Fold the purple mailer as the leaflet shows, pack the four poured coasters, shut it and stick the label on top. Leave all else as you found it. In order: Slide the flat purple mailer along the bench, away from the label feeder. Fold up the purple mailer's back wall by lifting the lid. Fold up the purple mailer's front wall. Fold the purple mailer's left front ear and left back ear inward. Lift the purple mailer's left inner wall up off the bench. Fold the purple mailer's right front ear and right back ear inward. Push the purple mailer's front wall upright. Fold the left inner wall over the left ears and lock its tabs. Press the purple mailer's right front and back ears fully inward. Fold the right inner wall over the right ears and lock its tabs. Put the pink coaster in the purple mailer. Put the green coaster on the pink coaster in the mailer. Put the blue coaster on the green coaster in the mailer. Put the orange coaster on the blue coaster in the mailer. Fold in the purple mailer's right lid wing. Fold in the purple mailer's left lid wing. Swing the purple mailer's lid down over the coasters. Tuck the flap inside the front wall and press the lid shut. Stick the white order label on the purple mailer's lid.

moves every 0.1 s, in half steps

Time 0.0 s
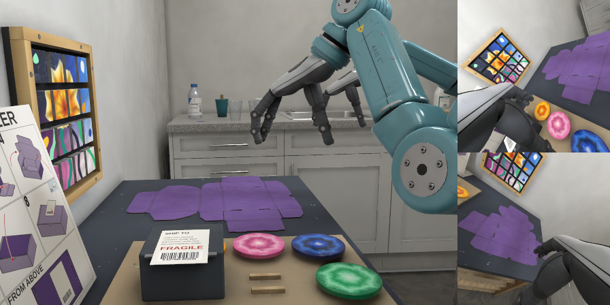C510 R570526501500600500408500540096t515488623i521606624m504606625e658507482 L525522413500600500592500460096t515512623i521394624m504394625e557524351

hold
B500498501
B500493504
B500485508
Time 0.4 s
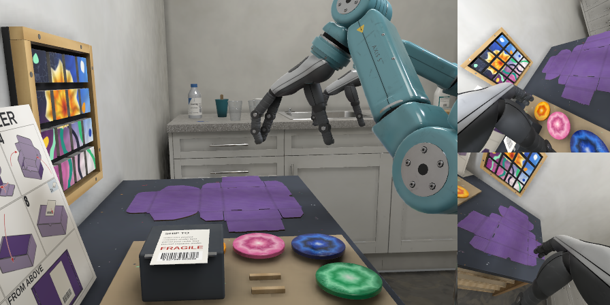C510 R570526502500600500408500539096t515488623i521606624m504606625e658507483 L525522413500600500592500461096t515512623i521394624m504394625e558524352

B501477512
B502469516
B502463520
B502457524
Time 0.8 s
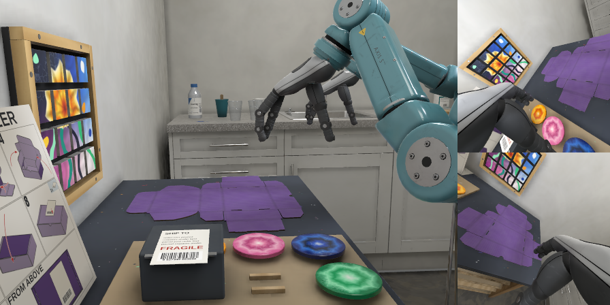C510 R568526513500600500406500534096t515488623i521606624m504606625e657507497 L528522422500600500594500466096t515512623i521394624m504394625e563524361

B502451527
B502446530
B503441532
B504437534
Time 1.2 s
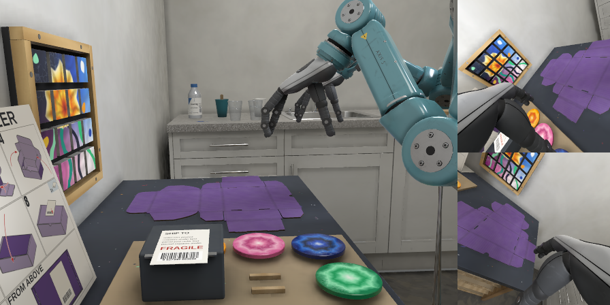C510 R563526531500600500403500525096t515488623i521606624m504606625e653507522 L532522437500600500597500475096t515512623i521394624m504394625e572524378

B504434536
B504432537
B504430538
B504430538
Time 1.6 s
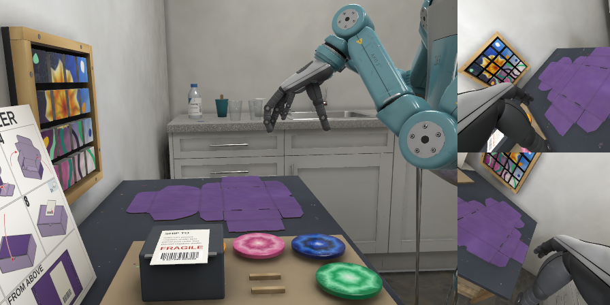C510 R555526552500600500401500514096t515488623i521606624m504606625e646507553 L535522455500600500599500486096t515512623i521394624m504394625e581524401

B504430538
B504430538
B504431538
B504434536
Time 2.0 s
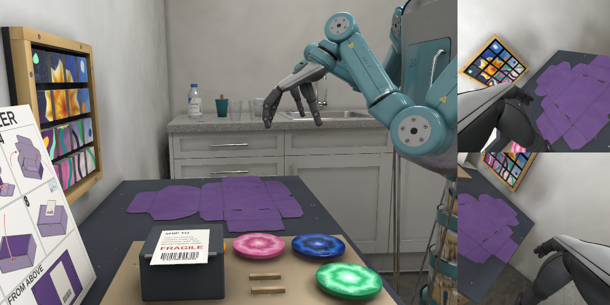C510 R544526573500600500400500502096t515488623i521606624m504606625e634507585 L535522474500600500600500498096t515512623i521394624m504394625e588524426

B504438534
B503441532
B503446530
B503451527
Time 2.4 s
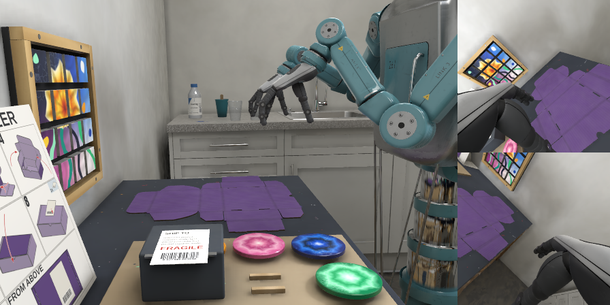C510 R533526589500600500400500493096t515488623i521606624m504606625e621507610 L534522490500600500600500507096t515512623i521394624m504394625e591524447

B502457523
B501463520
B501470516
B501477513
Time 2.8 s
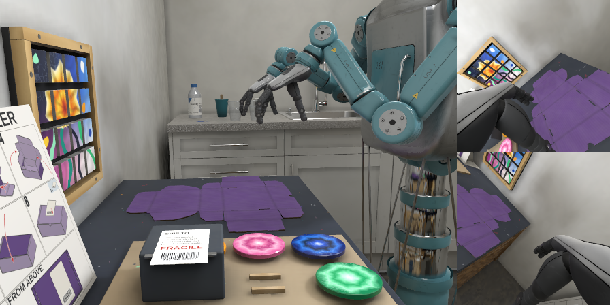C510 R526526598500600500401500487096t515488623i521606624m504606625e611507625 L532522499500600500599500513096t515512623i521394624m504394625e592524461

B501484509
B500492505
hold
hold
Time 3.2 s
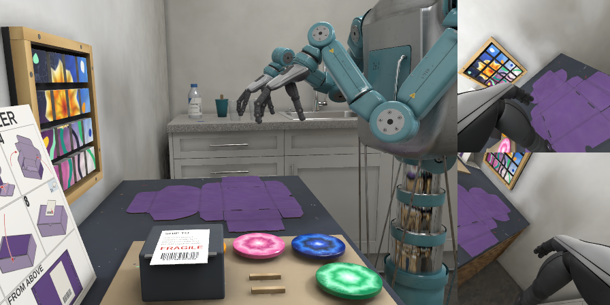C510 R524526599500600500401500486096t515488623i521606624m504606625e609507629 L532522500500600500599500514096t515512623i521394624m504394625e592524465

hold
hold
hold
hold
hold
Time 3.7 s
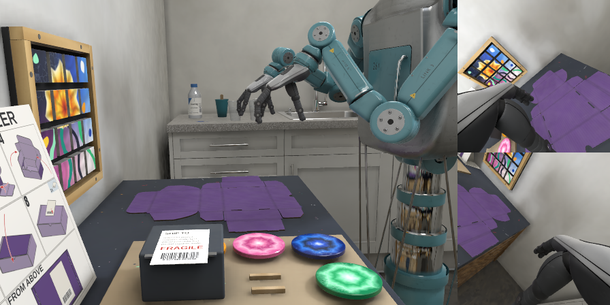C510 R524526599500600500401500486096t515488623i521606624m504606625e609507629 L532522500500600500599500514096t515512623i521394624m504394625e592524465

L497502499500502500500
L488512499496508500500
L474532492489518496500e486498471
L457554485485530492500e478494448
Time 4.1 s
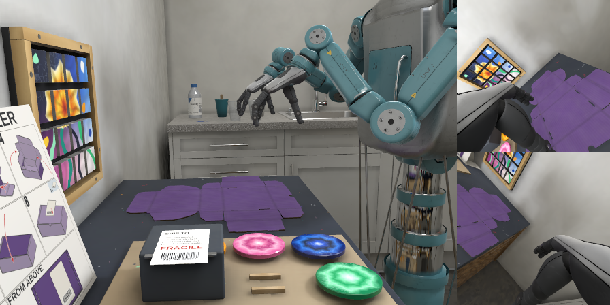C510 R524526599500600500401500486096t515488623i521606624m504606625e609507629 L529525500501600496600499508096t515512623i521394624m504394625e591524462

L443574469483538488500e474490430
L432588450484542485500e472484416
L429594425490540483500e470476404
L429590401499534483500e474468397
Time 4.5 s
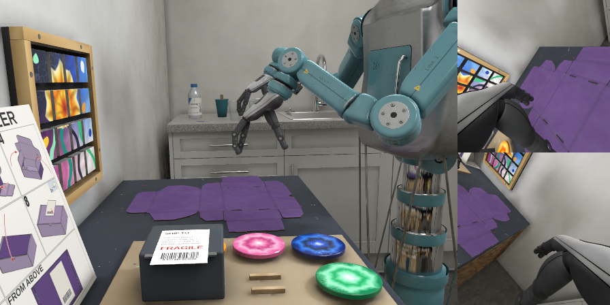C510 R524526599500600500401500486096t515488623i521606624m504606625e609507629 L516543489509598484597488480096t515512623i521394624m504394625e584520446

L431576382507524486500e478462397
L436556373513512490500e484460406
L443534374515502495500e489460417
L452516388515498499500e494464432
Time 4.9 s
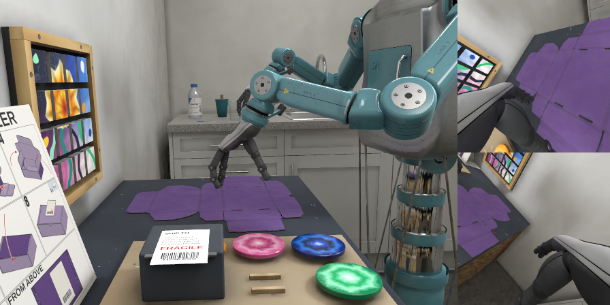C510 R524526599500600500401500486096t515488623i521606624m504606625e609507629 L503555464516598489593481469096t515512623i521394624m504394625e580512427

L464506413512496503500e499472452
L480502448508496503500e501484473
L492498479
L498500496
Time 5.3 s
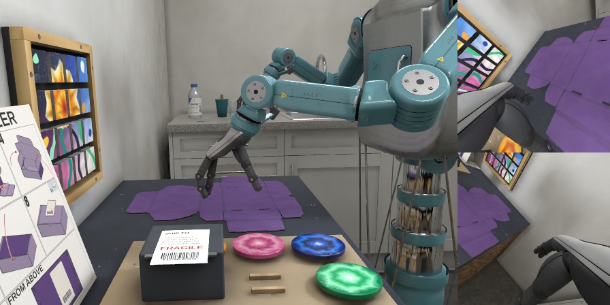C510 R524526599500600500401500486096t515488623i521606624m504606625e609507629 L498556452515599496594484470096t515512623i521394624m504394625e580508420

L500500500
hold
hold
Ri499500500m500493500
Ri497500500m500467494
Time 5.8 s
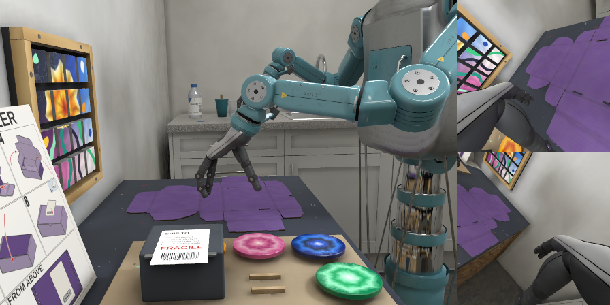C510 R524526599500600500401500486096t515488623i521606624m504601625e609507629 L498556452515599495594484470096t515512623i521394624m504394625e580508420

Ri495500500m501445473
Ri495500500m502449457
Rm502472461
hold
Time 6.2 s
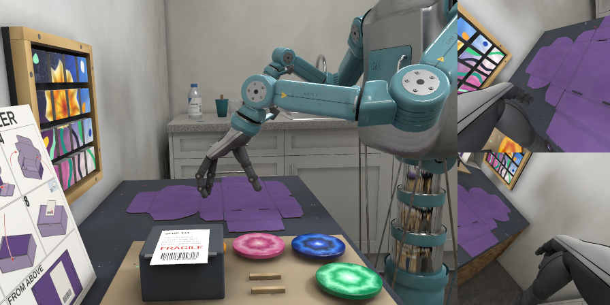C510 R524526599500600500401500486072t515488623i515605624m506544582e609507629 L498556452515599495594484470096t515512623i521394624m504394625e580508420

Rm500497491
Rm500500494
hold
Lm500501500
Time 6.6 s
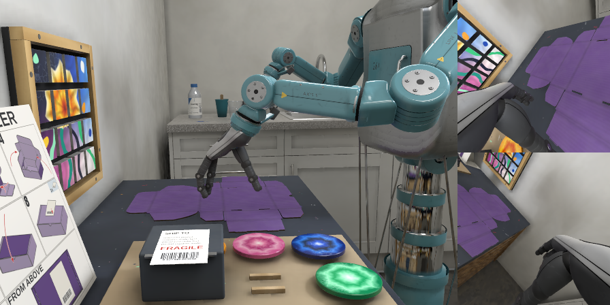C510 R524526599500600500401500486072t515488623i515605624m506544575e609507629 L498556452515599495594484470096t515512623i521394624m504394625e580508420

Li498500500m500515500
Li496500500m500547485
Li495500500m501555465
Lm502541453
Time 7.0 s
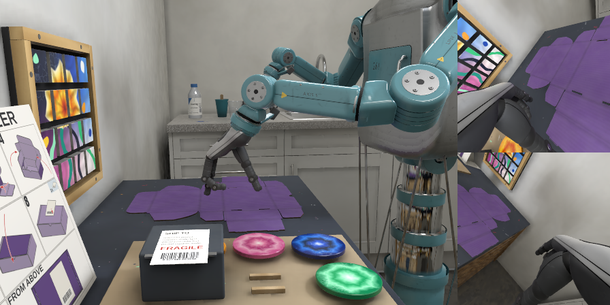C510 R524526599500600500401500486072t515488623i515605624m506544574e609507629 L498556452515599495594484470076t515512623i517395624m505447601e580508420

Li498500500m502518464
hold
hold
hold
hold
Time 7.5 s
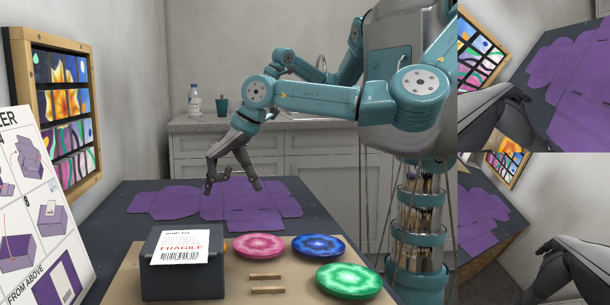C510 R524526599500600500401500486072t515488623i515605624m506544574e609507629 L498556452515599495594484470071t515512623i516395624m506457575e580508420

R483516477501496497500t500502501i500492502 L500506500t500498501i500502501
R466534452502492495500t500507502i500487502 L500512500t500493501i500507501
R451544434502490495500t500512501i500484497 L500518500t500488501i500511501
R446550428501488493500t500512501i500488494 L500518500t500487501i500512500
